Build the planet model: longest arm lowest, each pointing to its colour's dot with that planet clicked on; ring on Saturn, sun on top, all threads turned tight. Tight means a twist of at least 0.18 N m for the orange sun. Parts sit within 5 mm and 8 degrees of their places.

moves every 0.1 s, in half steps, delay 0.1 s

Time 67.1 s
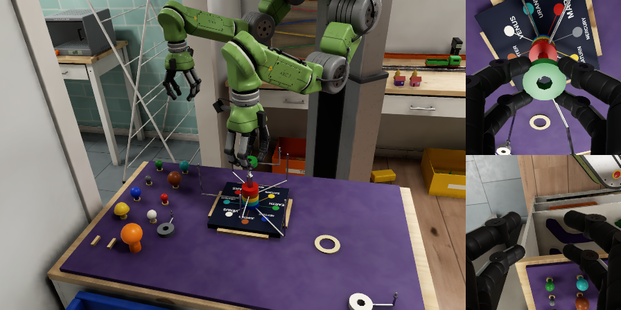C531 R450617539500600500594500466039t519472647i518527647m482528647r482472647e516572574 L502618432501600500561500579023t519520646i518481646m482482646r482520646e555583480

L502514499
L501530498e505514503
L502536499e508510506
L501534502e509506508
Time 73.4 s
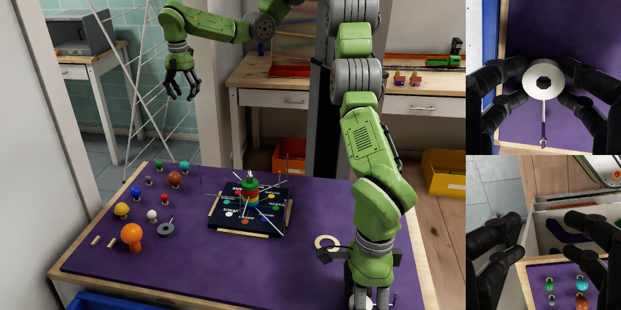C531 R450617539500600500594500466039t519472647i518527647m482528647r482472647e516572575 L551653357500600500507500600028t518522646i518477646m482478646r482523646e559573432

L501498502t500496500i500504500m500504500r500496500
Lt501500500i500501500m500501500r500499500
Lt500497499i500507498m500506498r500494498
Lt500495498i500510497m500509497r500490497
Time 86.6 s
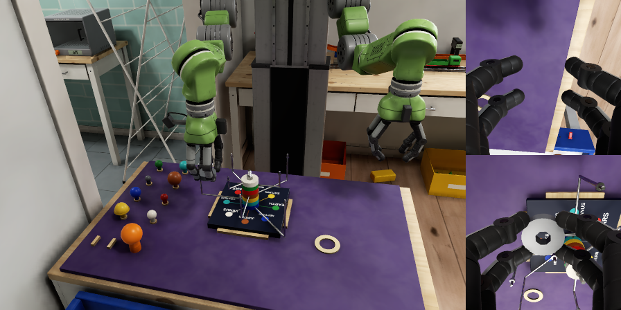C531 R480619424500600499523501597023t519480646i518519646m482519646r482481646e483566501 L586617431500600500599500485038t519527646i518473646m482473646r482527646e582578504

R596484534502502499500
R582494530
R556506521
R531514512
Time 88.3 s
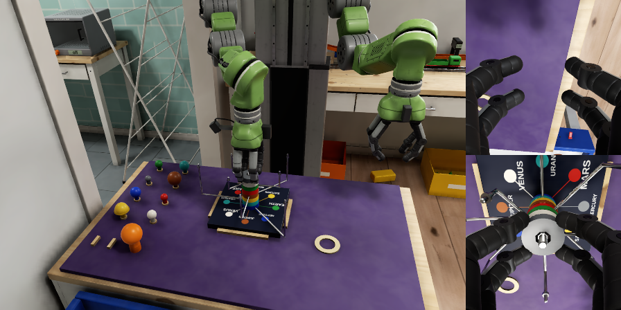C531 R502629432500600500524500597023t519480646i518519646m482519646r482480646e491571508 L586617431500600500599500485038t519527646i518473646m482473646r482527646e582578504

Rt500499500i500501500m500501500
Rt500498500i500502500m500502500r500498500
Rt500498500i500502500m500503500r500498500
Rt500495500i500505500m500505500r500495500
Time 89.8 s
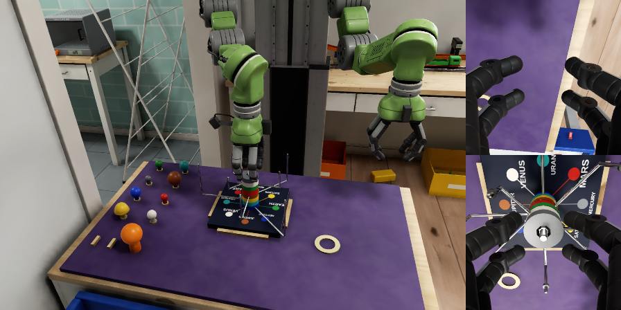C531 R502624432500600500524500597038t519473646i518527646m482527646r482473646e491570508 L586617431500600500599500485038t519527646i518473646m482473646r482527646e582578504

R407478524500484500500
R385510528500480500500i500501500
R377530528500478500500
R379536528501476502500
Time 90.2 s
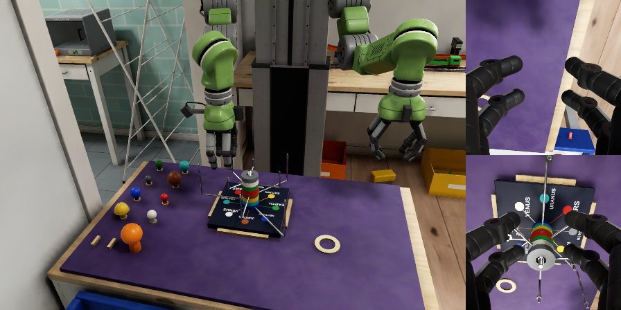C531 R487619435500600500515500599040t519472646i518528646m482528646r482472646e485569513 L586617431500600500599500485038t519527646i518473646m482473646r482527646e582578504

R381538529501474502500
R381538529501474502500
R381538529501478502500
R383536527499480502500
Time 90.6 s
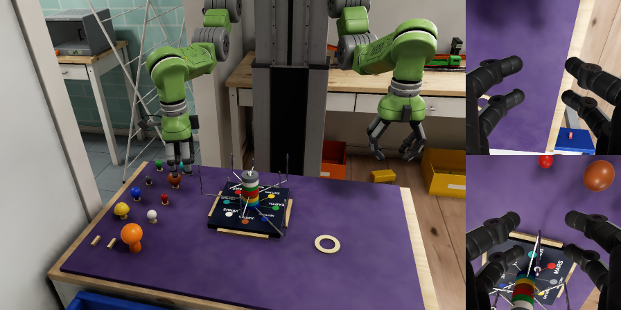C531 R457628442501600500494500600041t519471646i518528646m482529646r482472646e478570516 L586617431500600500599500485038t519527646i518473646m482473646r482527646e582578504

R393534526499482502500
R409528523499488502500
R434520516501494502500
R459512510501496502500
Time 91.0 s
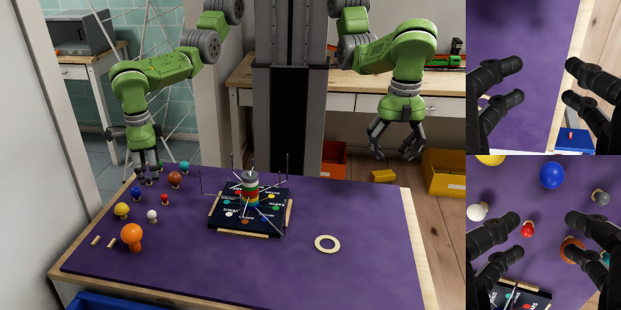C531 R434635447501600500482500598041t519471646i518528646m482529646r482472646e471571515 L586617431500600500599500485038t519527646i518473646m482473646r482527646e582578504

R481506506
hold
hold
hold
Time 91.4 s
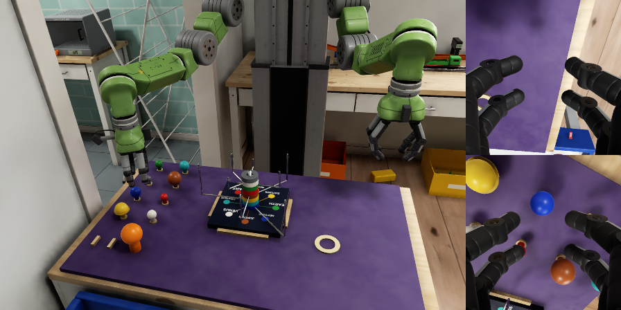C531 R428637448500600500480500598041t519471646i518528646m482529646r482472646e468571514 L586617431500600500599500485038t519527646i518473646m482473646r482527646e582578504

hold
R500524500
R498550501
R501552502
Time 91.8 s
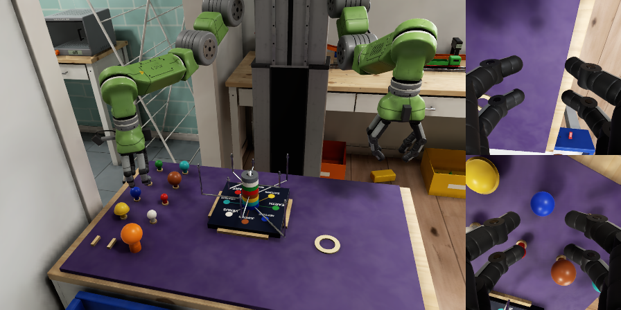C531 R428639448500600500480500598041t519471646i518528646m482529646r482472646e468572514 L586617431500600500599500485038t519527646i518473646m482473646r482527646e582578504

R501538502t500502500i500498500m500498500r500502500
R501524502t500508500i500492500m500492500r500508500
R501512502t500511500i500489500m500489500r500511500
Rt500503499i500495499m500495499r500505499
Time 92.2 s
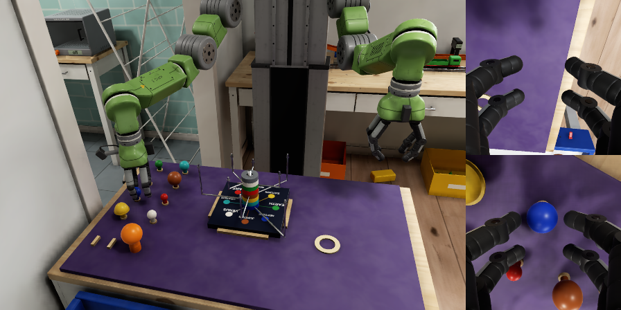C531 R428648448500600500480500598035t519474646i518526646m482526646r482474646e468574513 L586617431500600500599500485038t519527646i518473646m482473646r482527646e582578504

Rt500515494i500477491m500477491r500523491
Rt499529485i500459476m500461477r500539477
Rt499537479i500451466m500457469r500543469
Rt500536479m500469478r500531477
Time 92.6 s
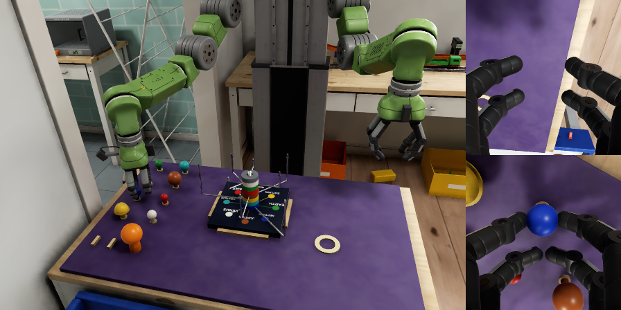C531 R428649448500600500480500598024t519480645i518519645m482506640r482495640e468575513 L586617431500600500599500485038t519527646i518473646m482473646r482527646e582578504

Rt501537479i500451466m500468478r500532477
R501496502
R501480502m500468477
R502458501
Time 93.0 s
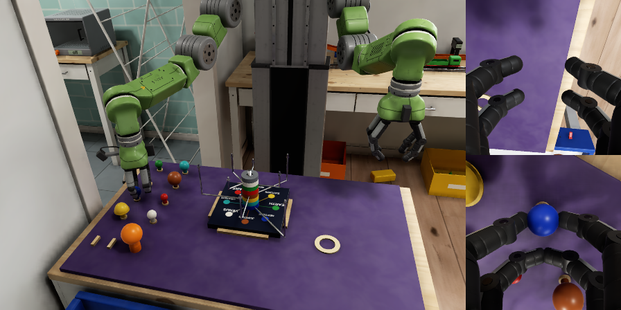C531 R428649448500600500480500598023t519481645i518519645m482505640r482496640e468574513 L586617431500600500599500485038t519527646i518473646m482473646r482527646e582578504

R511432497500496500500
R526414490500490500500
R554414478500486500500
R580424466500482500500
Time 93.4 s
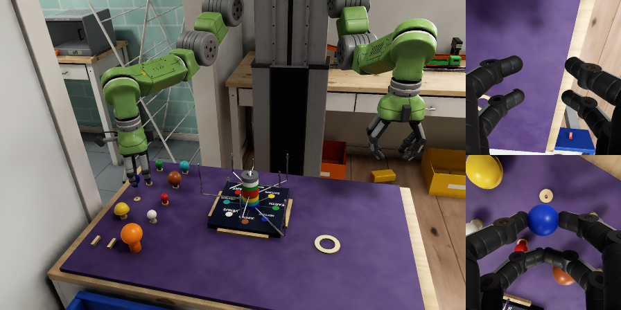C531 R431636447500600500477500597022t519481645i518519645m482505640r482495640e470571514 L586617431500600500599500485038t519527646i518473646m482473646r482527646e582578504

R598442458502478499500
R607458451502476499500
R610470450501476498500
R611474452499476498500
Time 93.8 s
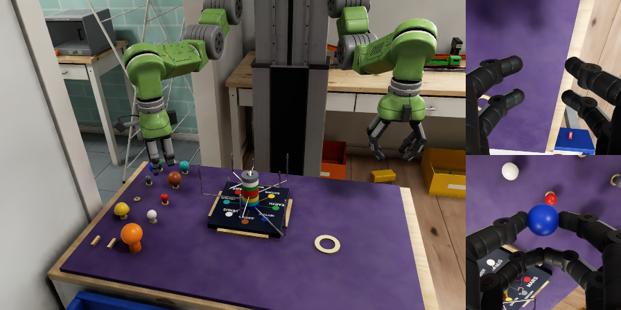C531 R450623438499600500462500592022t519481645i518519645m482505640r482495640e475567511 L586617431500600500599500485038t519527646i518473646m482473646r482527646e582578504

R609474453499474498500
R609474453499474498500
R609474453499474498500
R609474453499474498500
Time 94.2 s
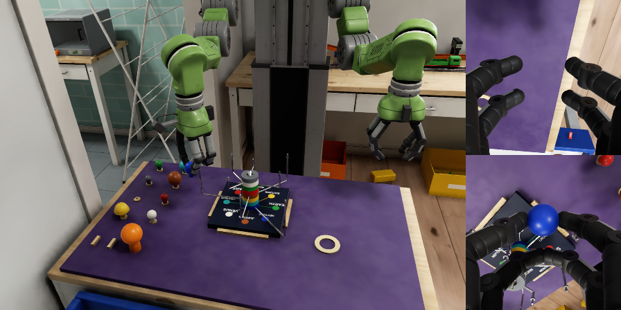C531 R474617427500600500445500583022t519481645i518519645m482505640r482495640e482563503 L586617431500600500599500485038t519527646i518473646m482473646r482527646e582578504

R608472451499476498500
R608472451498476499500
R609474453498478499500
R607478453499482498500e549454446 Le499502498
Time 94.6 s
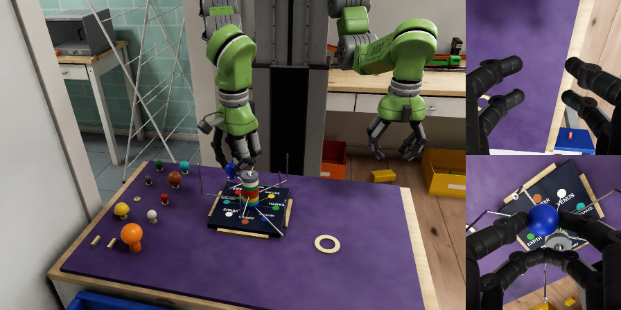C531 R498612416500600500430499572022t519481645i518519645m482505640r482495640e491558492 L586617431500600500599500485038t519527646i518473646m482473646r482527646e582578504

R596484457499486498500
R580492466498490499500
R554506478498494499500
R530514487
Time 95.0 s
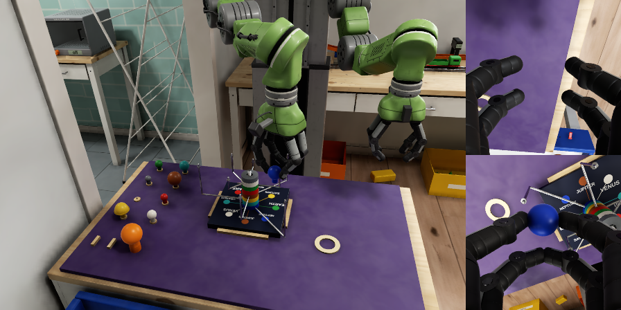C531 R520609407500600501422499563022t519481645i518519645m482505640r482495640e501549481 L586617431500600500599500485038t519527646i518473646m482473646r482527646e582579504

R509510495
hold
hold
hold
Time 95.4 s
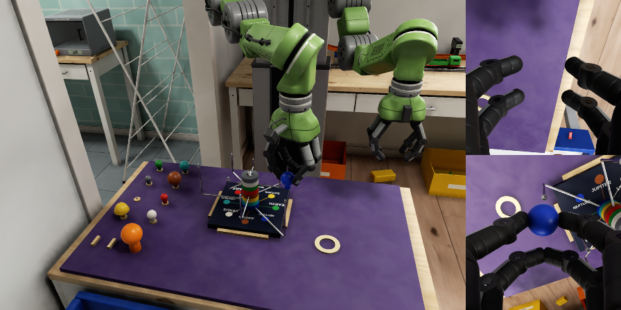C531 R524611405500600500422500562022t519481645i518519645m482505640r482495640e503548479 L586617431500600500599500485038t519527646i518473646m482473646r482527646e582579504

hold
hold
R499500502
R496508501
R493520498
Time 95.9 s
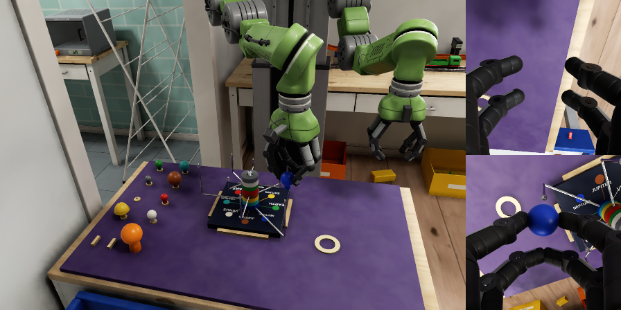C531 R524611405500600500422500562022t519481645i518519645m482505640r482495640e503549479 L586617431500600500599500485038t519527646i518473646m482473646r482527646e582579504

R493528498
R496526499
R498518501e499516498
R499512502e499514498
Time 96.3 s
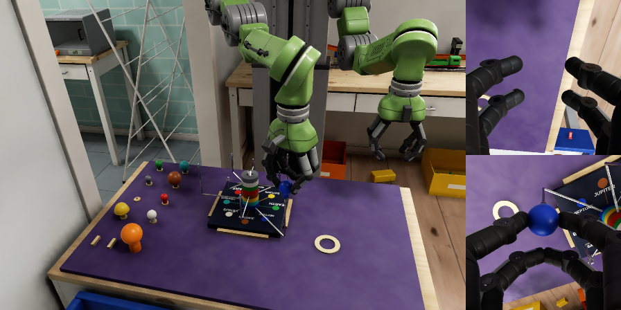C531 R523616404500600500422500562022t519481645i518519645m482505640r482495640e503550478 L586617431500600500599500485038t519527646i518473646m482473646r482527646e582579504

R499510504
R499508502t499536479i501450465
R499506502
hold
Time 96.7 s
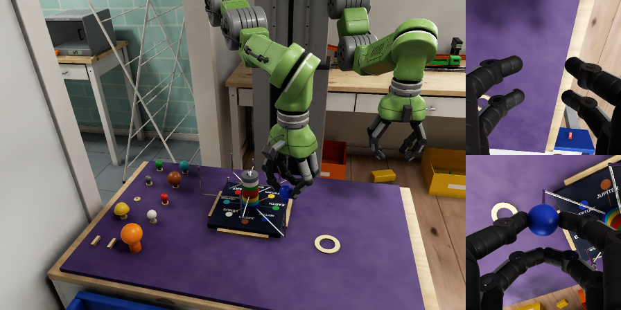C531 R523619404500600500422500562022t519481645i518519645m482505640r482495640e503552478 L586617431500600500599500485038t519527646i518473646m482473646r482527646e582579504

hold
hold
hold
R497498505
hold
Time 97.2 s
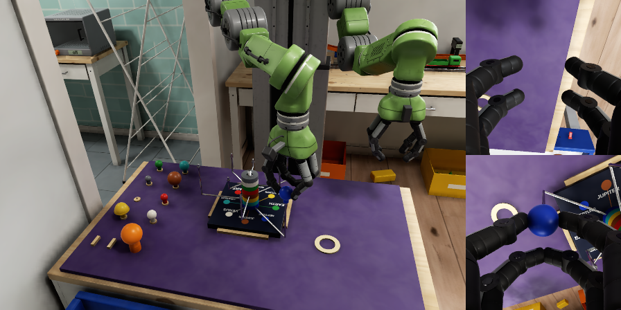C531 R523619404500600500422500562022t518481645i518519645m482505640r482495640e503552478 L586617431500600500599500485038t519527646i518473646m482473646r482527646e582579504

hold
hold
R502502501502500501500
R504506501
R504508501502500501500
